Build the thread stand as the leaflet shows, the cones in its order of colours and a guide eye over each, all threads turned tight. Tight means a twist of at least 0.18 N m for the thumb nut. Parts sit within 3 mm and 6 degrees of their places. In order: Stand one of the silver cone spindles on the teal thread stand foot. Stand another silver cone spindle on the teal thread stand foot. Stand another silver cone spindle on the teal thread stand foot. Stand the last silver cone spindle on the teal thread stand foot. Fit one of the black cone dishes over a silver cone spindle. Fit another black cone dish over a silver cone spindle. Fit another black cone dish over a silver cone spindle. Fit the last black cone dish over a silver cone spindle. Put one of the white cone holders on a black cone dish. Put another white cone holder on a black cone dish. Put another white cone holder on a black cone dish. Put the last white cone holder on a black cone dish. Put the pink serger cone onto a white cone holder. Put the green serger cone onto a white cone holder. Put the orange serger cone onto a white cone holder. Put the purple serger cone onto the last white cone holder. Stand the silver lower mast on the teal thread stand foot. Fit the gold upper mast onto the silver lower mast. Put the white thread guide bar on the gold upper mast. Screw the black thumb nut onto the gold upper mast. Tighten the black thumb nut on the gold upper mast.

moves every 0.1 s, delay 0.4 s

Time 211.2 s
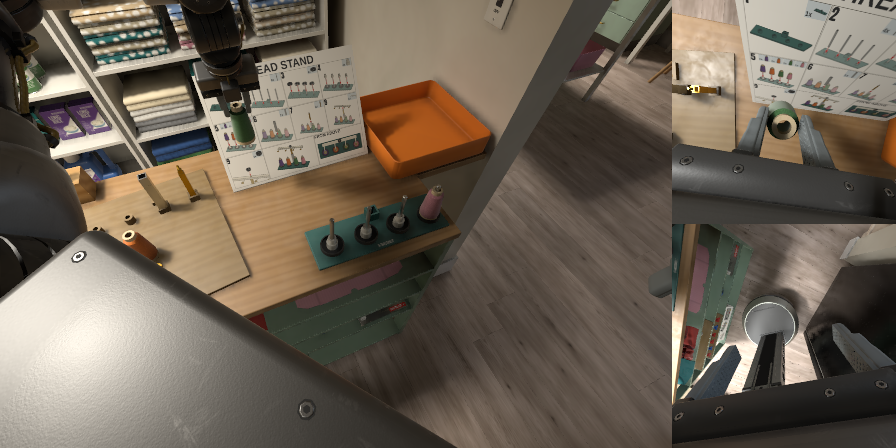C554 R585566272500600500587500451110e626486224 L447604403489594532595500532036e402526349 E529554

L570497477e564484501
L569498474500502500500e564487498
L568499470e564489494
L566500468e564489489
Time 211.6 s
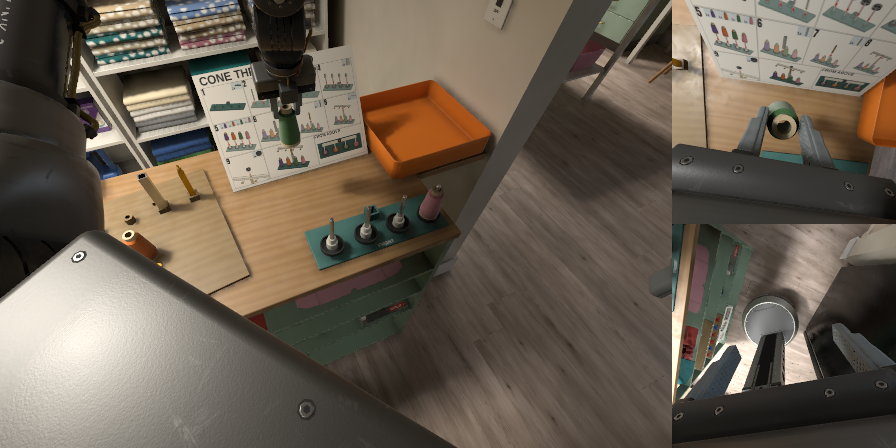C554 R585566272500600500587500451110e626486224 L474602397489594533595500531036e426518355 E529554

L566502466500501499500e564493486
L564504464e561498484
L559508464500501500500
L552510466500501500500
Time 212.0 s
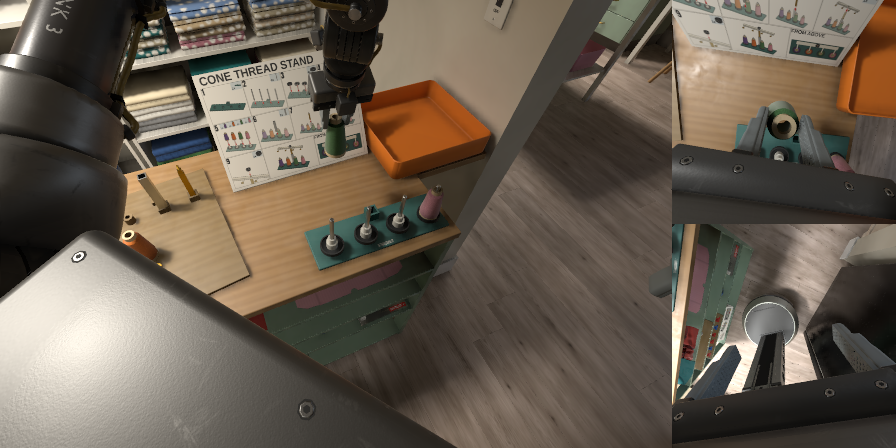C554 R585566272500600500587500451110e626486224 L501602387490594533596500529036e451513354 E529554

L542514471
L532517477
L519518486500501500500
L509516493
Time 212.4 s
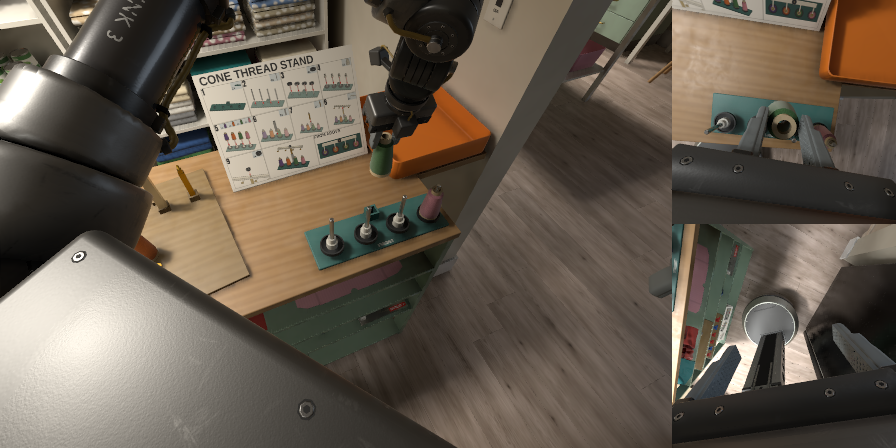C554 R585566272500600500587500451110e625486224 L525604374490594533596500528036e475512349 E529554

L503510498
hold
L500500500500500499500
hold
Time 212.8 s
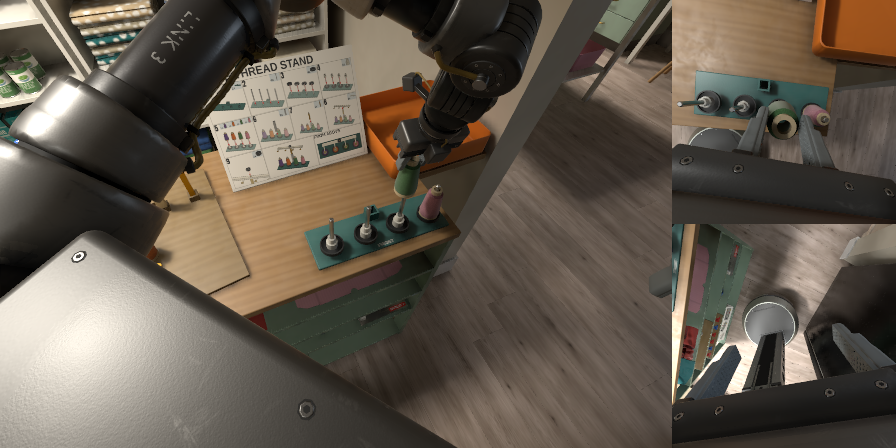C554 R585566272500600500587500451110e625486224 L536610366490594533596501527036e488517344 E529554

hold
L499503500
L499507500
L500512500
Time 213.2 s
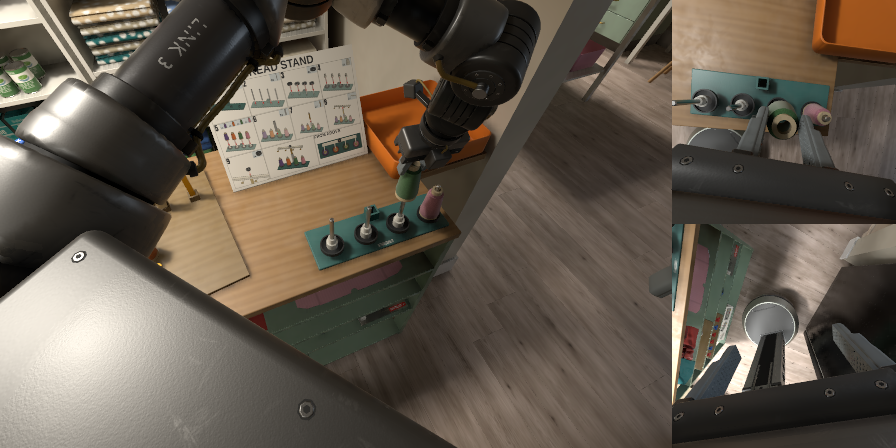C554 R585566272500600500587500451110e626486224 L537612365491594533596500527036e490519344 E529554

L500517500
L500527500
L500536500e508522502
L500538499
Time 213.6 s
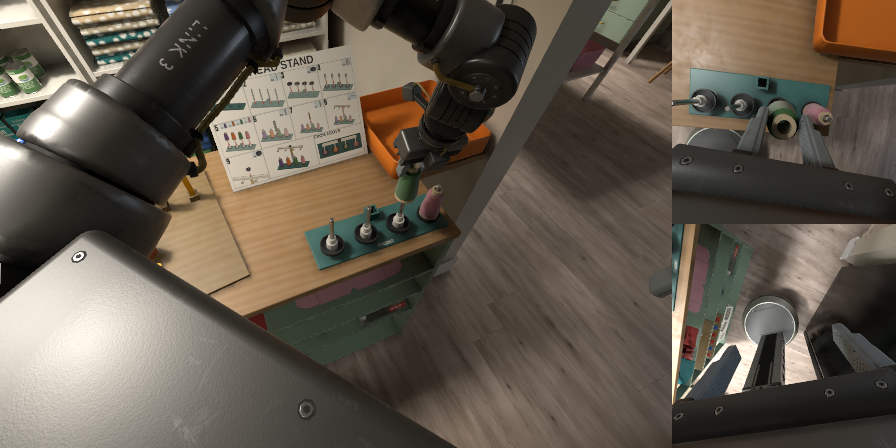C554 R585566272500600500587500451110e626487224 L536614365491594533596500527036e489520345 E529554

L500533500
L499524500
L499516500
L500508499
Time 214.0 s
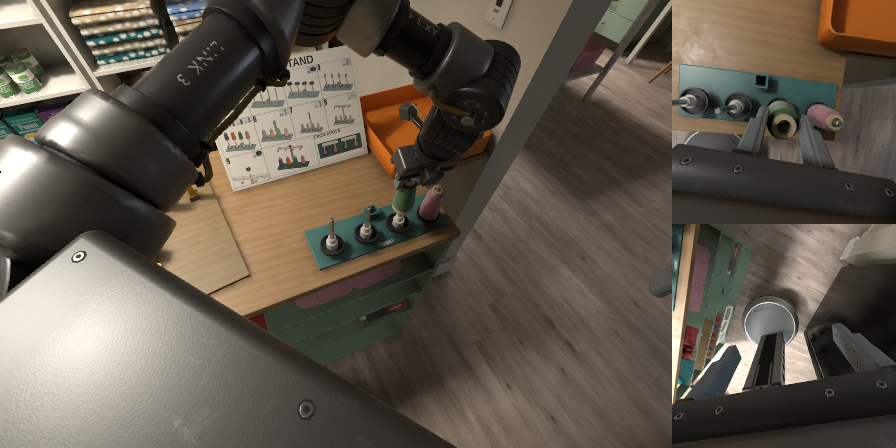C554 R585566272500600500587500451110e626487224 L537623365491594533596500527036e491526346 E529554

L500503499
L500500500
hold
hold
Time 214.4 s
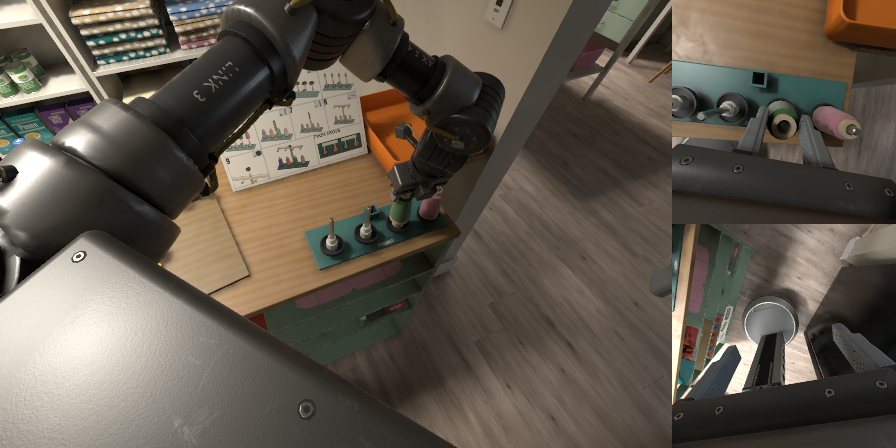C554 R585566272500600500587500451110e626486224 L536634365491594533596500527036e493533346 E529554

L500501500
L500503500
L500505500
L500506500
L500506499
L500507499
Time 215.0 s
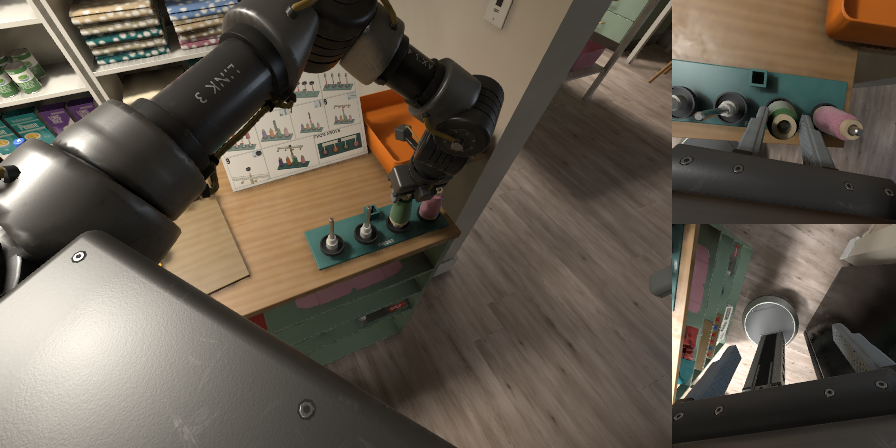C554 R585566272500600500587500451110e626486224 L537634365491594533596500527036e494534346 E529554

L500506499
L499506500
L500506500
L500506500
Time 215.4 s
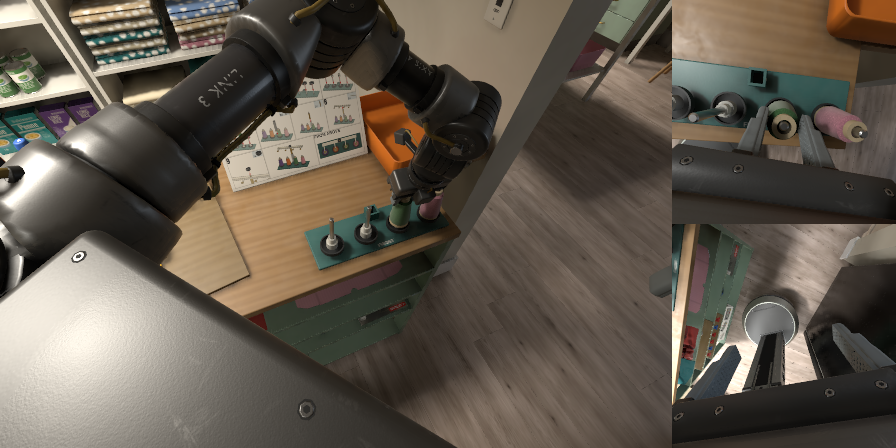C554 R585566272500600500587500451110e625486224 L537637365491594533596500527036e494536346 E529554

hold
L500501500
hold
hold
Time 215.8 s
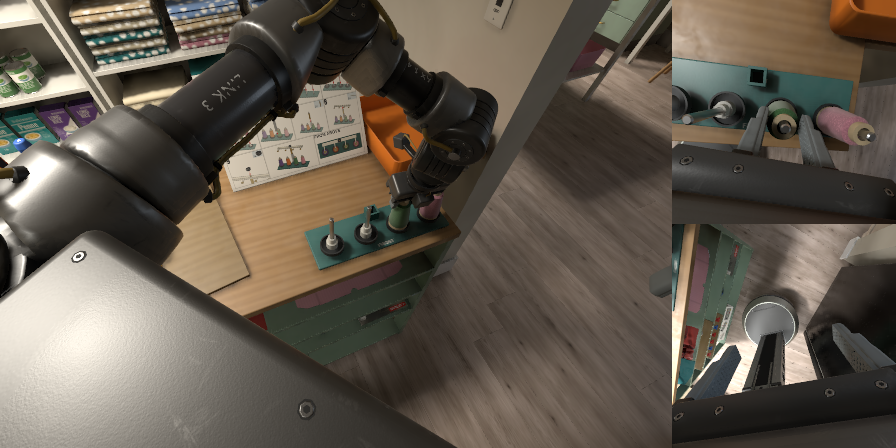C554 R585566272500600500587500451110e626486224 L536639365491594533596500527036e494538347 E529554

hold
L500500500500500500513
hold
hold
